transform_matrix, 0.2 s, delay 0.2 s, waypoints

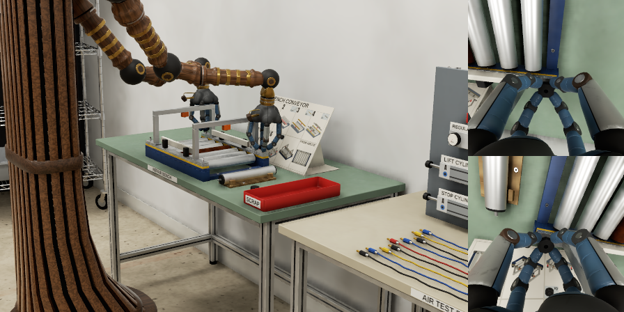R 751 -188 902, 0 13 -99, 50 86 11, 28, tips 0 -25 179, 25 0 178, -1 23 179, -23 0 179. L 752 264 902, 0 -13 -99, -74 67 -8, 26, tips 0 24 178, 23 0 179, 0 -22 178, -23 -1 178. Base. Camera -934 -2466 1568, 54 80 -24, 83 -56 0
right matrix: -0.866 0.501 -0.001 0.751 0.497 0.859 0.125 -0.188 0.064 0.108 -0.992 0.902; gripper: 0.028; thumb: 0.000 -0.025 0.179; index: 0.025 0.000 0.178; middle: -0.001 0.023 0.179; ring: -0.023 0.000 0.179
left matrix: -0.673 -0.739 -0.001 0.752 -0.733 0.668 -0.125 0.264 0.093 -0.083 -0.992 0.902; gripper: 0.026; thumb: 0.000 0.024 0.178; index: 0.023 0.000 0.179; middle: 0.000 -0.022 0.178; ring: -0.023 -0.001 0.178
base: 0.000 0.000 0.000

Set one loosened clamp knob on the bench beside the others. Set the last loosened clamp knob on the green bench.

right matrix: -0.866 0.500 0.001 0.742 0.496 0.859 0.126 -0.210 0.062 0.110 -0.992 0.925; gripper: 0.015; thumb: 0.000 -0.013 0.173; index: 0.011 0.000 0.171; middle: 0.001 0.008 0.171; ring: -0.008 0.000 0.171
left matrix: -0.674 -0.739 -0.003 0.747 -0.733 0.669 -0.123 0.271 0.093 -0.081 -0.992 0.924; gripper: 0.012; thumb: 0.000 0.015 0.174; index: 0.009 0.000 0.171; middle: 0.000 -0.009 0.172; ring: -0.009 -0.001 0.172
base: 0.000 0.000 -0.001
